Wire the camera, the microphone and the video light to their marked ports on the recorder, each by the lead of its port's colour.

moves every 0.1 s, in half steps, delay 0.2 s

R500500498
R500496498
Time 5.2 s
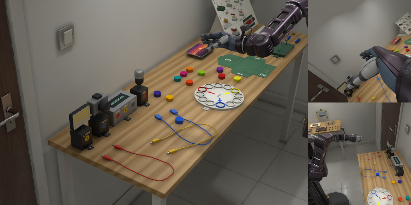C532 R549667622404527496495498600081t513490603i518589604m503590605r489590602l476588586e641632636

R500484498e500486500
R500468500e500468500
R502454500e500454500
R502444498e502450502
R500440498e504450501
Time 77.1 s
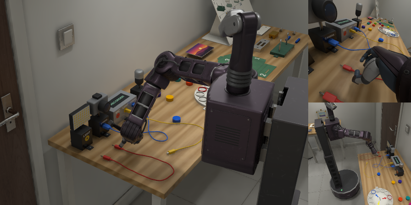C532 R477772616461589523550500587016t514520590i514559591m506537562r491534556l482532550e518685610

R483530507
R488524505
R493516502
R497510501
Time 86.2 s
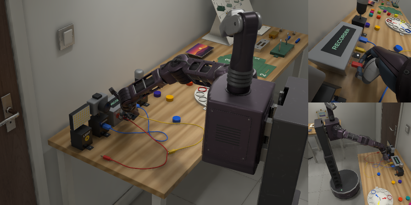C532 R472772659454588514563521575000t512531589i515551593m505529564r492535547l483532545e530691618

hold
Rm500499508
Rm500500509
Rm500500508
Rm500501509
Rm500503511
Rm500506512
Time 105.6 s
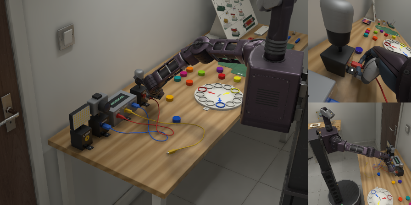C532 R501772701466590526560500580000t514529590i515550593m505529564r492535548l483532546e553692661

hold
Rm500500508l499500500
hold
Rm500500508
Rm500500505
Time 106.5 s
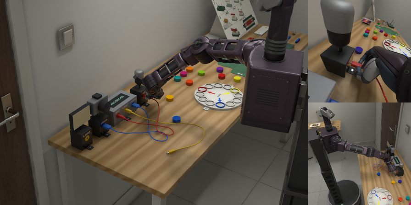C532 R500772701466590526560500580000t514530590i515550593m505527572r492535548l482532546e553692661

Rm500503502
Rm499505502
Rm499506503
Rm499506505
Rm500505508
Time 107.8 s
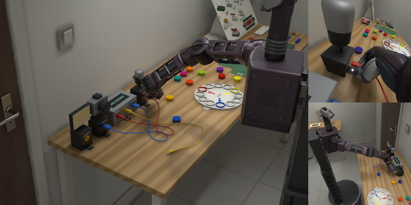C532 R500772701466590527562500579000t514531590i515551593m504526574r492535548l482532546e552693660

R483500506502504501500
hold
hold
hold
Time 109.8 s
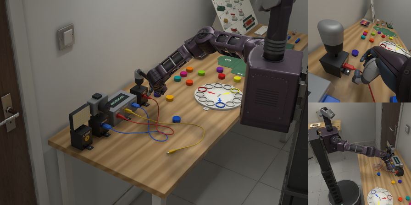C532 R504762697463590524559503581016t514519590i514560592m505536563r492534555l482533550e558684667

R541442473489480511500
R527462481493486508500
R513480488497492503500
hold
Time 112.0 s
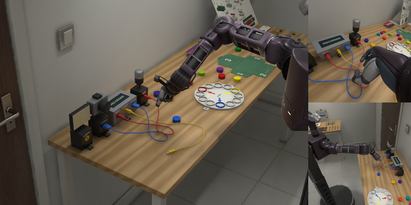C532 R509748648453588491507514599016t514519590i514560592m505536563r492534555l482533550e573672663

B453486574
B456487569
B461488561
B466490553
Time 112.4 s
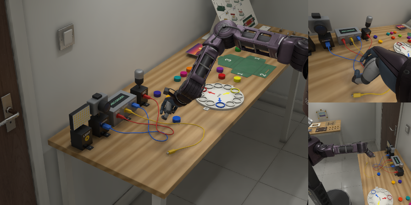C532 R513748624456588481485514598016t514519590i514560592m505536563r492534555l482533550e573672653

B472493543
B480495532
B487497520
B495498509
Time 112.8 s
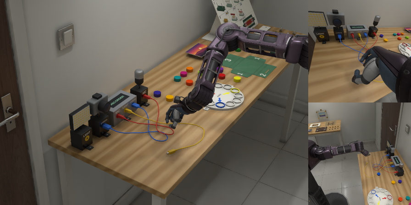C532 R519748610459588475471514595016t514519590i514560592m505536563r492534555l482533550e574672647

hold
hold
hold
hold
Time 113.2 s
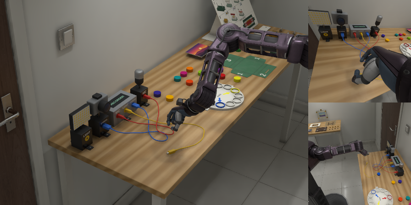C532 R520748607460588474469514594016t514519590i514560592m505536563r492534555l482533550e574672645

hold
R509506501500498500500
R519514503498494501500
R531528513501486502500
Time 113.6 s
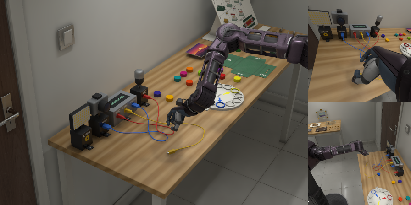C532 R520748607460588474469514594016t514519590i514560592m505536563r492534555l482533550e574672645

R537540522503482503500
R540554534510480504500
R537562539513480505500
R535566538515482505500
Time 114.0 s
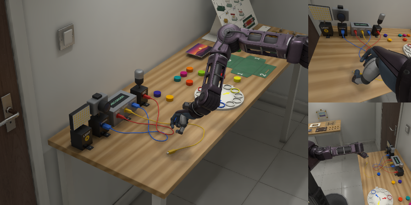C532 R526754610461588471460512591016t514519590i514560592m505536563r492534555l482533550e576674649

R527562534513486505500e510538509
R519548525510492504500e509536505
R514532518507496501500e505524502
R507514508504498500500
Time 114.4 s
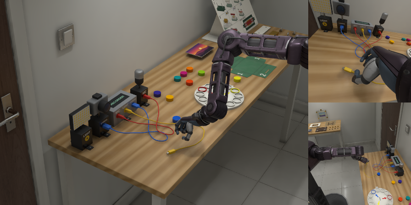C532 R531767618461589475450502587016t514519590i514560592m505536563r492534555l482533550e578680651

hold
R502500499
hold
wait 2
R501498497
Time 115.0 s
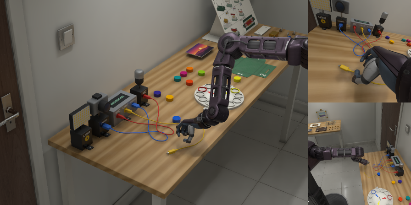C532 R533770619461589477449500586016t514519590i514560592m505536563r492534555l482533550e579683652

R499500498
hold
hold
R501498497
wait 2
R498504494
R493512492
R484524487500498500500
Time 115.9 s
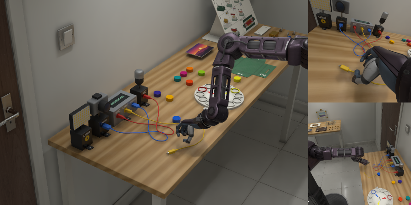C532 R532770619461589477449500586016t514519590i514560592m505536563r492534555l482533550e578683651

R476532484
R475536482498498501500
R479534485
R485528489
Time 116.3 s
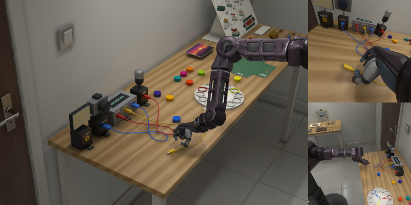C532 R529774617461589477448500585016t514519590i514560592m505536563r492534555l482533550e577686647

R489522489
R493516494
R496510495
hold
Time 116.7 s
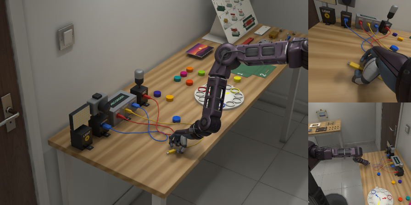C532 R525780615461589476448501585016t514519590i514560592m505536563r492534555l482533550e575690642

R502502499
hold
hold
hold
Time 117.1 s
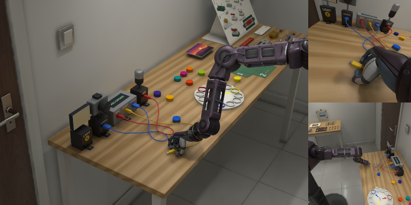C532 R525782614461589476448501585016t514519590i514560592m505536563r492534555l482533550e575691641

Rt500505500i500495500
hold
Ri500495500
Ri500495500
Rt500501500i500495500
Rt500502500i500495500
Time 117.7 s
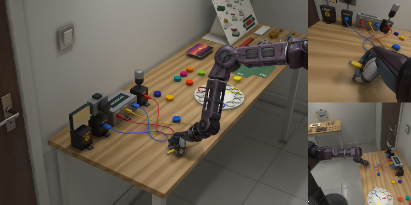C532 R525782614461589476448501585009t514524590i514555592m505536563r492534555l482533550e575691641

Rt501503500i501495500
Ri501495500
Rt500503498i501495497
Rt501515491i503485489m500500498r500501498l500500498
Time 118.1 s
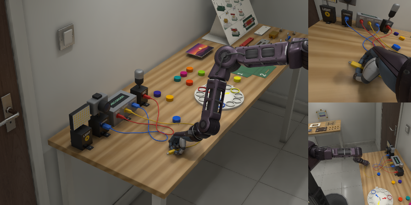C532 R525782614461589476448501585005t514526590i515550592m506536563r492534555l482533550e575691641

Rt503525483i505478480m500500497r500500497l501500498
Rt504527481i506476478
R502496499t504528480i506475477m500500497r500500498l501501498
R502490499t505528479i507474476r500500498
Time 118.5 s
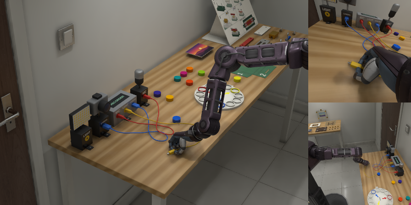C532 R525782614461589476448501585003t514527590i516548592m506536561r492534553l482533548e575691641

R502482499m500500497r500500498l500500498
R502474499i507473475r500500498l500500498
R502466499
R502458499i507473474m500500497r500500498l500500498
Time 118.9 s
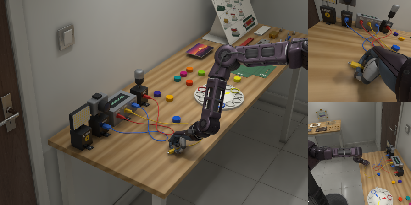C532 R525781614461589476448501585002t514528590i515549593m506537558r492534551l483534547e575690641

R501466497
R501480497
Rm500501499r500501499l500501499
hold
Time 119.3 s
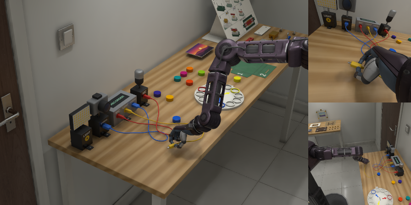C532 R525774615461589476448501585002t514528590i515549593m506537554r492534549l482533544e575686645

hold
Rm499496505l502498502
hold
Rm499496505
Rm500496505
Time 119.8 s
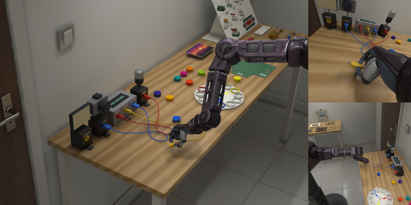C532 R525773614461589476448501585002t514528590i515549593m506537554r492535548l482534543e575686645

Rm500496505
Rm500497504
hold
hold
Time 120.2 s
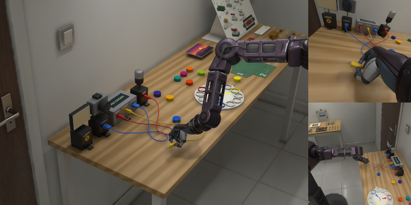C532 R525773614461589476448501585000t514528590i515549593m505530562r492535548l483532545e575686645

hold
R497486499500502500500
R493470499499506498500e496478502
R483444496497514497500
R476422495494520496500
R474410493492522497500
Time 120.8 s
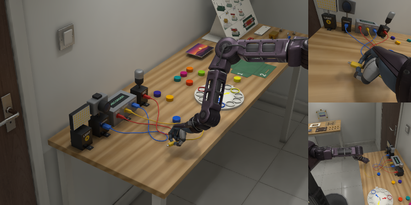C532 R524771614461589476449501586000t514528590i515549593m505529564r492535548l483532545e575684645

R474412495492522497500
R479430496494518496500
R485452495497514497500
R492476497
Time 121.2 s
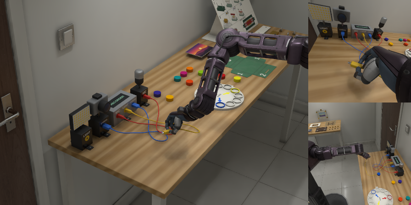C532 R519755614460589477461506592000t514528590i515549593m505529564r492535548l483532545e575677647

hold
hold
R502498499
hold
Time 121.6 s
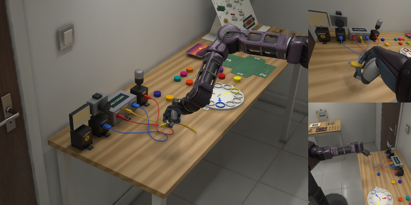C532 R517749613460589478467508594000t514528590i515549593m505529564r492535548l483532545e575674647

B502501499
B506503496
B513506492
B521510487
B529514482
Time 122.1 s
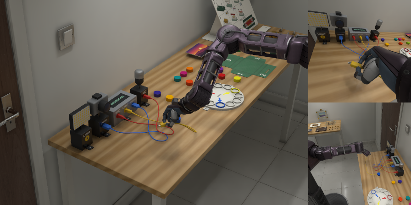C532 R516749613460589479468508594000t514528590i515549593m505529564r492535548l483532545e575674647

B536517478
B542520474
B547522471
B552524467
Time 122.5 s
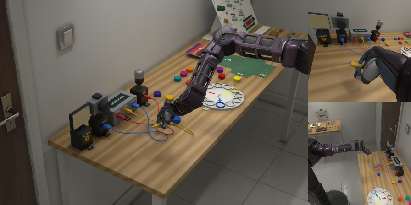C532 R509749611459589481473508596000t514528590i515549593m505529564r492535548l483532545e570674642

B556526465
B560528462
B564530460
B566530459
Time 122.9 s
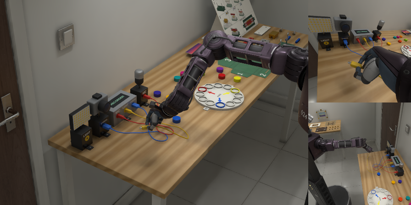C532 R497749608457589485482508598000t514528590i515549593m505529564r492535548l483532545e562674634

B568531458
B568530458
B568531458
B567530458
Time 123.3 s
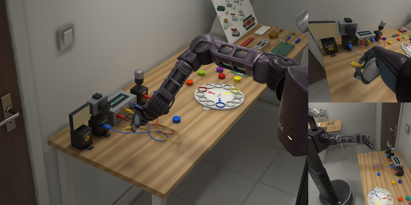C532 R484749606456589490493508599000t514528590i515549593m505529564r492535548l483532545e549674624

B565530460
B562528462
B558527464
B553525466
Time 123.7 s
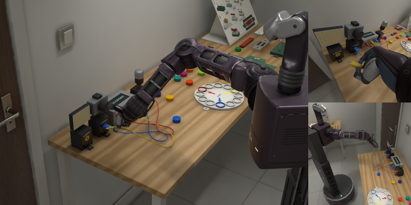C532 R466749606455589496506508599000t515528590i515549593m505529564r492535548l483532545e535674616

B549523469
B543520473
B538518477
B531515481
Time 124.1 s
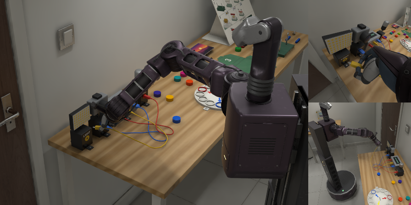C532 R454749607455589500516508598000t515528590i515549593m505529564r492535548l483532545e523674610

B524511485
B517508489
B510505494
hold
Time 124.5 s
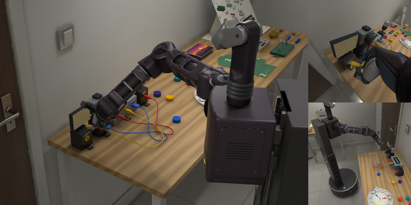C532 R447749608455589502521508597000t515528590i515549593m505529564r492535548l483532545e516674607

hold
hold
hold
hold
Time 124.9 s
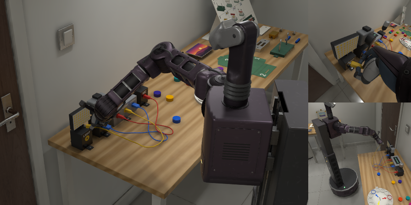C532 R447749609455589503521508597000t515528590i515549593m505529564r492535548l483532545e515674607

R514500495500504500500
R534502495498510499500
R562506493496518495500
R582510493495526494500
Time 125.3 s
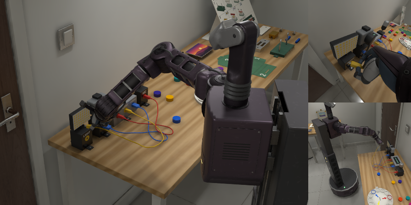C532 R448749608455589503523508597000t515528590i515549593m505529564r492535548l483532545e515674607

R584520494496530495500e522500511
R570532499501532496500e494494498
R531552508505532496500e461504479
R491566516510530497500
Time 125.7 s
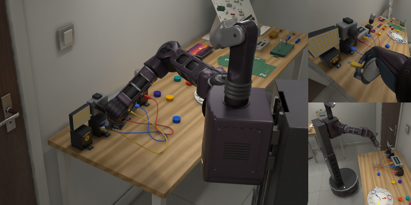C532 R463752608458591508539510591000t515528590i515549593m505529564r492535548l483532545e520675610

R460574520511526498500
R449574522513520499500
R455556517512514501500
R470536510509510501500
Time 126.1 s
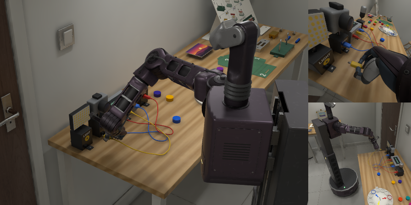C532 R461765612463590521556504583000t515528590i515549593m505529564r492535548l483532545e510679604

R486516505
hold
R501498498
hold
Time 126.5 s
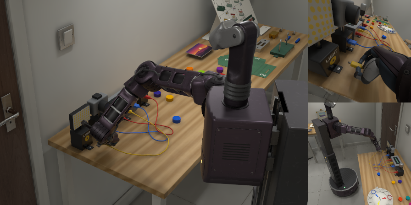C532 R456772614464589528561500579000t515528590i515549593m505529564r492535548l483532545e502687596

hold
hold
hold
R503498500
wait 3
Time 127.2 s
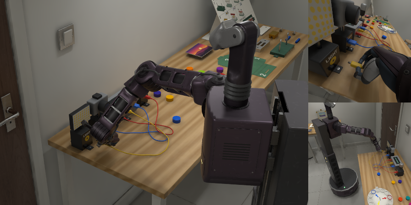C532 R456772614464589528561500579000t515528590i515549593m505529564r492535548l483532545e502687596

R496498499
R487498501
R476498502500500497500
R469498505
R467498508
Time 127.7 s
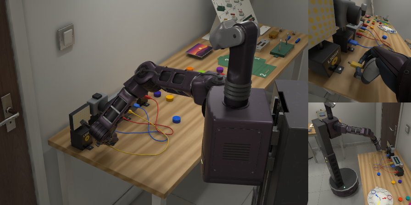C532 R454772615464589528561500579000t515528590i515549593m505529564r492535548l483532545e502687595

R471498509498500499500
R481498506
R490498503
hold
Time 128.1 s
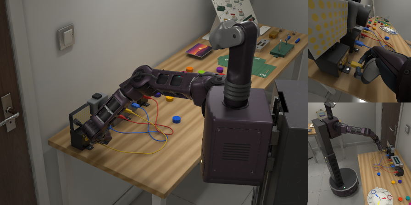C532 R449772616465590527561500579000t515528590i515549593m505529564r492535548l483532545e498689591

R500498500
hold
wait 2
R501498498502498501500
R500500500
